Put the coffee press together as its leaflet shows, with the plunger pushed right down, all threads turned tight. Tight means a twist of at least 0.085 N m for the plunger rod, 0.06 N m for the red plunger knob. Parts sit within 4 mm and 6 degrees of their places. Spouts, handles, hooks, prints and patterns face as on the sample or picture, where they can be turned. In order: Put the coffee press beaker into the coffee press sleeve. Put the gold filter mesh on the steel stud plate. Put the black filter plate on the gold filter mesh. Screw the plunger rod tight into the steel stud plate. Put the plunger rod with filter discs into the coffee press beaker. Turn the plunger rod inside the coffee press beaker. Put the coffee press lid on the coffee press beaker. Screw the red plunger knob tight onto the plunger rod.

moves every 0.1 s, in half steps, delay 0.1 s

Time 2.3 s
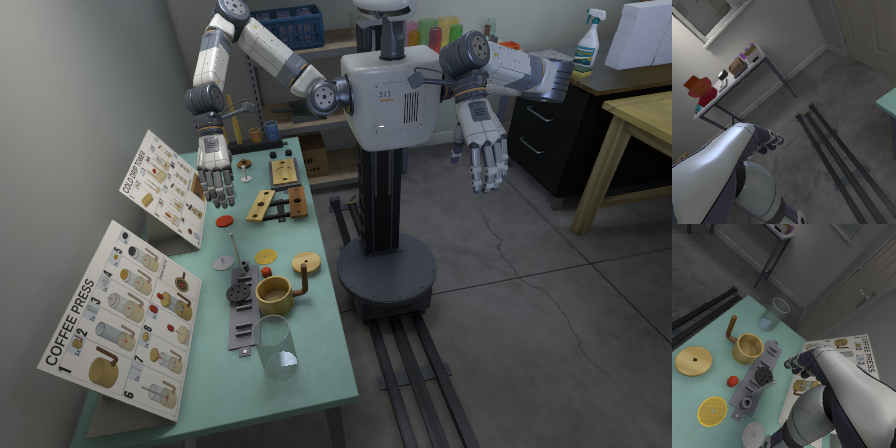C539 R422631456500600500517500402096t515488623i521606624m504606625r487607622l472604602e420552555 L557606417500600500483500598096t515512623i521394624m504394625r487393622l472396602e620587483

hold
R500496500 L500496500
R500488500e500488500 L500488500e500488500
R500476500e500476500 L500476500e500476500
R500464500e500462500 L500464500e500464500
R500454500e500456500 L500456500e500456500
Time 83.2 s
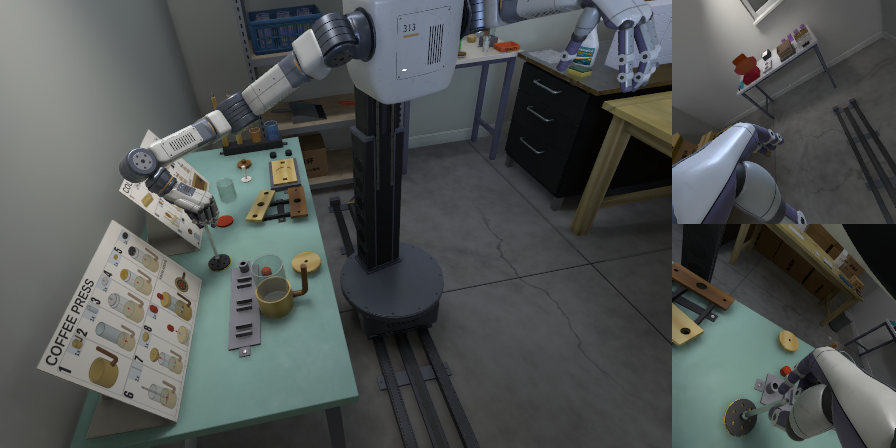C539 R400655453500600500600500498008t515530624i515563625m506543574r490540566l479539560e422606514 L599558409500600500458500591096t515512623i521394624m504394625r487393622l472396602e642539488

Re493488500
hold
hold
hold
hold
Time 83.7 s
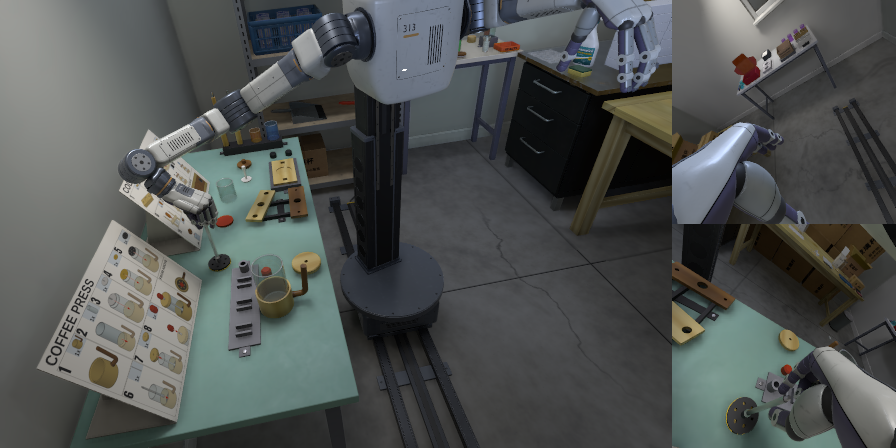C539 R400656453500600500600500498008t515530624i515563625m506543574r490540566l479539560e421604514 L599558409500600500458500591096t515512623i521394624m504394625r487393622l472396602e642539488

Rt500505500i501496500
hold
Ri500496500
Rt500504500i500496500
Rt500504500i500496500
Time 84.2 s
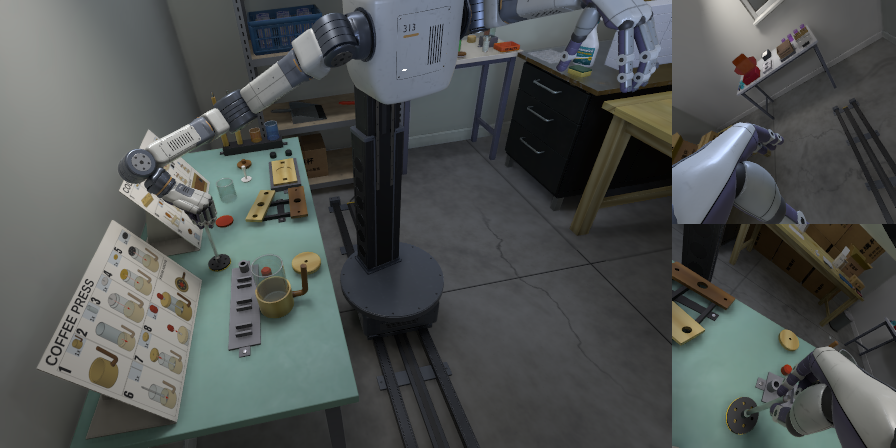C539 R400656453500600500600500498001t515535624i516559625m506543574r490540566l479539560e421604514 L599558409500600500458500591096t515512623i521394624m504394625r487393622l472396602e642539488

Rt500504500i501495500
Rt500501500i500499500
Rt500507497i501493497m500500499r500500499l500500499
Rt501513495i502488495m500500497r500500497l500500497
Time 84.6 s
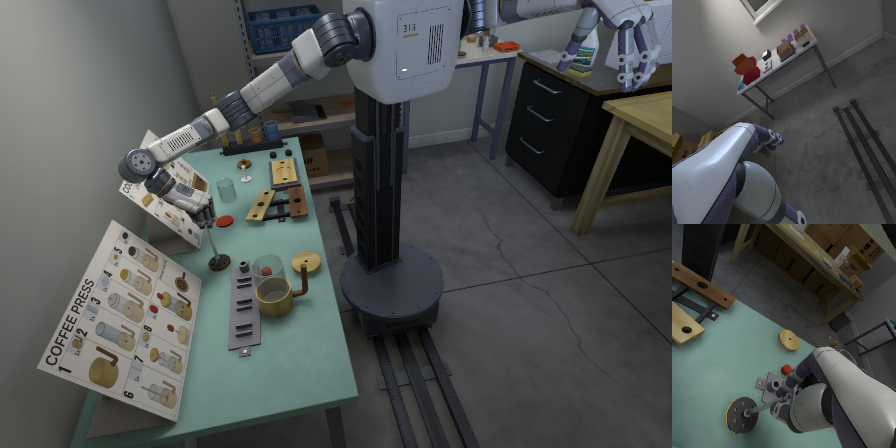C539 R400656453500600500600500498000t515536625i516557626m506543574r490540566l479539560e421604514 L599558409500600500458500591096t515512623i521394624m504394625r487393622l472396602e642539488

Rt501516494i502485494l501500497
R500500500500508500500m500500497r500500497
R500502500500522500500m500500497r500500497l501501497e498494521
R500504500500550500500t502515495m500500497
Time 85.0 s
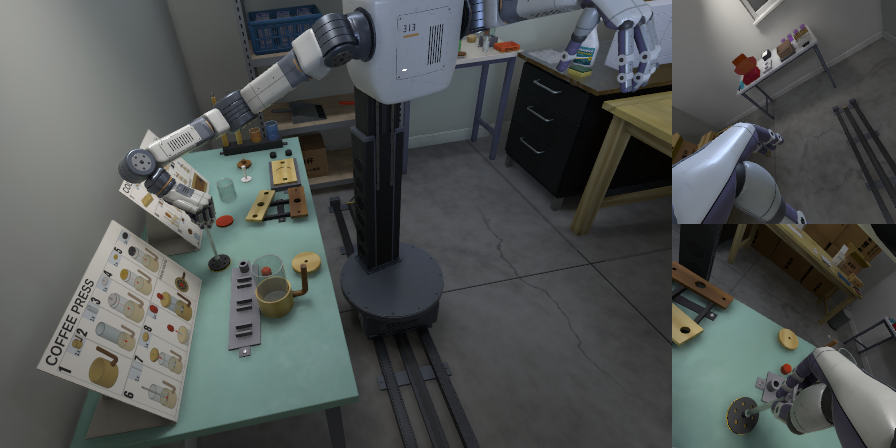C539 R400656453500600500600500495000t515538624i516555625m506543571r490540562l479539557e421604515 L599558409500600500458500591096t515512623i521394624m504394625r487393622l472396602e642539488

R501504503500584500500m500500497r500500497l500500498e525522567
R502504501500610500500m500500497r500500497l500500498e552554577
R502506501500620500500
R500506500498622499500t504514495m500500497r500501498l500501498
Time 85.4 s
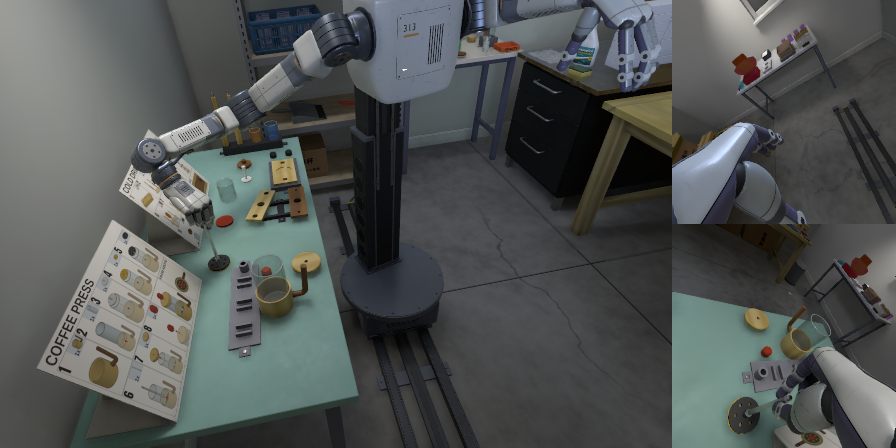C539 R400656453500600500581501441000t513538624i516555625m507544567r491540559l479540553e425608525 L599558409500600500458500591096t515512623i521394624m504394625r487393622l472396602e642539488

R500506500500620500500
R500508500500620500500
R500510500500622500500t505514495m500501498r499501499l500501499
R500510500500620500500
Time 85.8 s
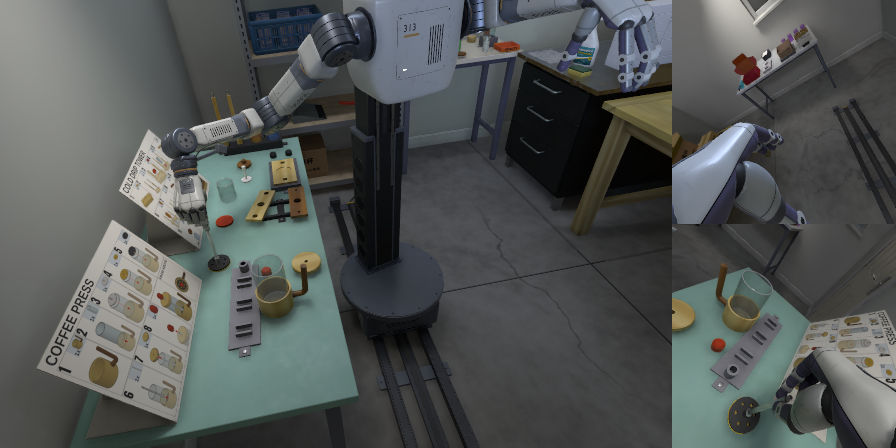C539 R400656453500600501513501401000t514538624i516555625m507544565r491541557l479540552e439619539 L599558409500600500458500591096t515512623i521394624m504394625r487393622l472396602e642539488

R500510500500618500500
R498510499500620500500r500502499l500501499e587572466
R498510499500622500500
R500510500502620501500
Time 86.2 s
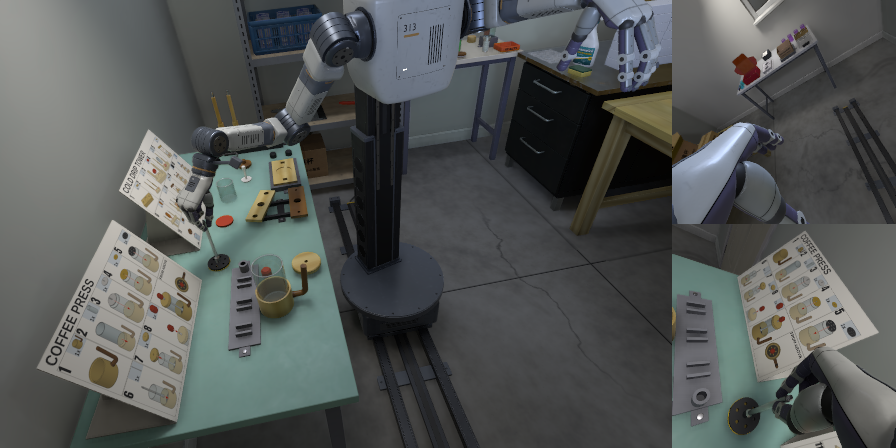C539 R400656452501600499438500422000t513539624i516555625m507545563r490542556l478542551e454630540 L599558409500600500458500591096t515512623i521394624m504394625r487393622l472396602e642539488

R500510500502622501500
R500510500503622499500t508514495i502488495
R500510500501622498500
R500510500503622499500t511515495
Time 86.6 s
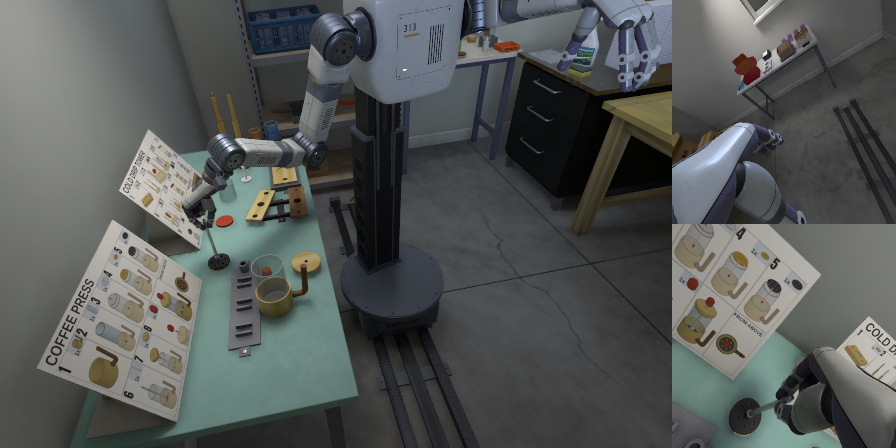C539 R399657453500600499400500492000t511539623i516554624m507545563r490543556l478542551e467641520 L599558409500600500458500591096t515512623i521394624m504394625r487393622l472396602e642539488

R500508500503620499500e535502348
R500508500503622499500e549486319
R501504498501622498500t500510496i501491497e559460294
R504500498501622498500i502491496e548428289
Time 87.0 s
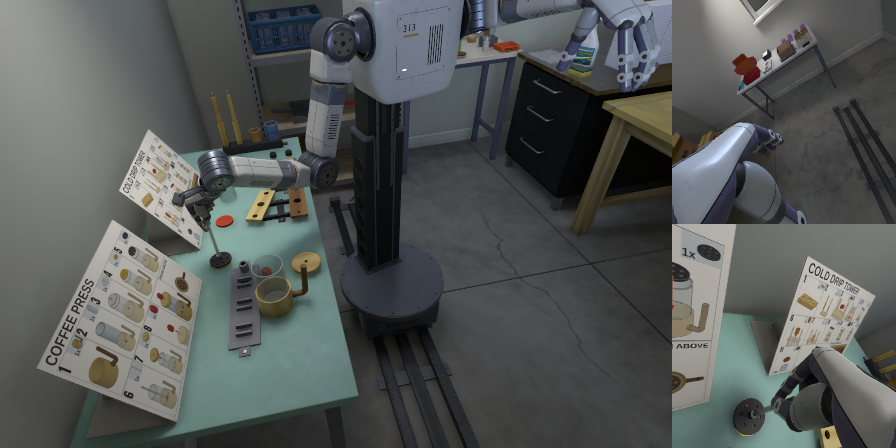C539 R399658453500600499425501567000t518543623i517551623m507545563r490543556l478542551e475643491 L599558409500600500458500591096t515512623i521394624m504394625r487393622l472396602e642539488

R503498499503620499500t497499502i499501502m500499511r500497510l501497509e519398307
R503500499504596498500t499500502i500500502e498404357
R503502499504552498500t499502501i500498501
Rt500506498i501494498
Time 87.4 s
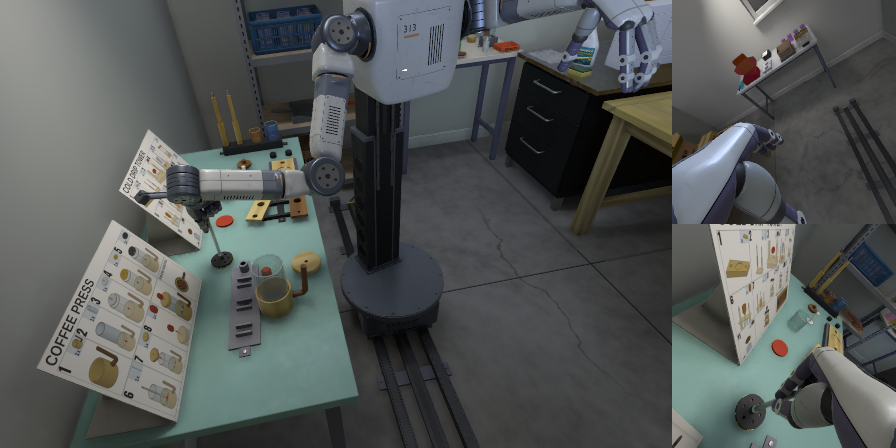C539 R399657453500600499487501599000t515541625i516554626m507543572r490540565l479539559e481627455 L599558408500600500458500591096t515512623i521394624m504394625r487393622l472396602e642539488

Rt501512496i502488496m500500499r500501498l500500498
Rt501506498i501494498m500500497r500500497l501500497
Rr500500497
Ri501495498m500501498r500500497l500501498
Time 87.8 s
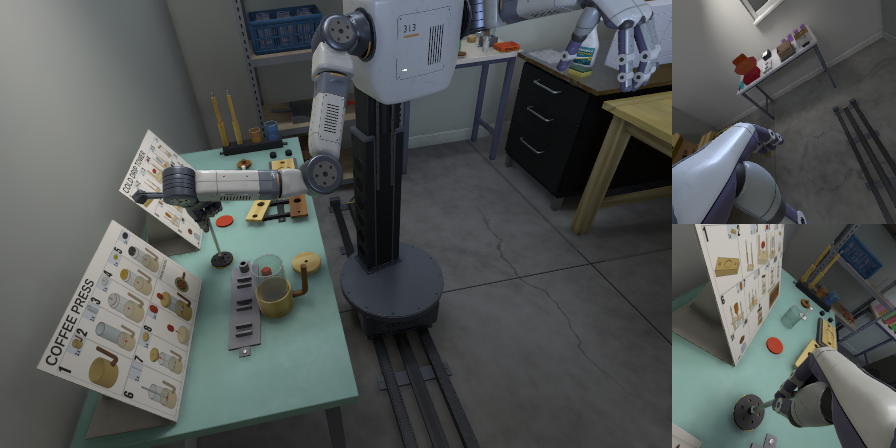C539 R399658453500600500490500599000t515542625i517552626m507543570r490540563l479539557e480624453 L599558409500600500458500591096t515512623i521394624m504394625r487393622l472396602e642539488

Rr500501498
R497498501t500504498i500496499
R496496499t500497499i500503500m500500502r500500502l500500501e498492492
R493494500t500489500i499510500m499499505l501499503e500488486
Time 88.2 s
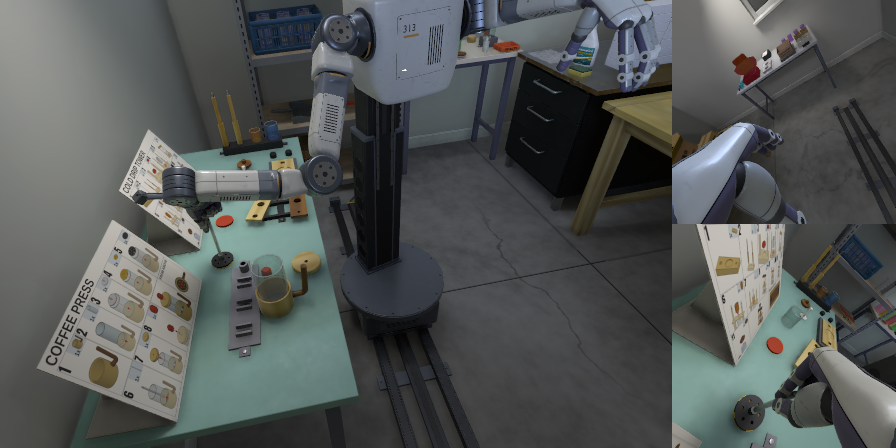C539 R399658453500600500490500599000t515542624i516553626m507544568r490541561l479540556e480624453 L599558409500600500458500591096t515512623i521394624m504394625r487393622l472396602e642539488

R496494502t500486500i498516501m499500505l500499504e504486483
R497492508i499511499m500500504r500500502e506488487
R501490513t500495500r500500502e509488487
R506494513i500501499r500500502e512490489
